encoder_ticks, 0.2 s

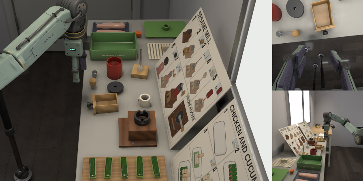R joints 48 106 -63 122 119 -103 59, 559 107 144, -1 0 -100, 39 -92 0, 56. Torso joints 556. Base. Camera 1185 -740 1006, -32 67 -67, 89 45 2
2592,3256,1337,3433,3405,873,2715,56,556,0,0,2048

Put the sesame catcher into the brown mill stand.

2624,3222,1275,3459,3336,908,2579,42,557,0,0,2048
